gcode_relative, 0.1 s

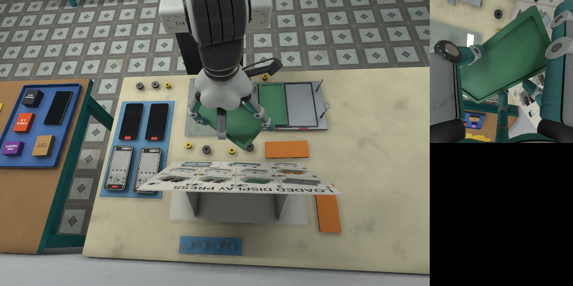R 495 90 287, 1 -1 -100, 78 -62 1, 79, tips 0 -50 147, 100 -33 140, 25 39 146, -25 39 146, -100 -32 140. Base. Camera 759 119 739, -39 -10 -92, -3 99 -10

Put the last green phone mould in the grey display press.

G91 G1 X-14.4 Y17.2 Z-4.4 A-0.1 B-0.1 C-3.9 S64.4
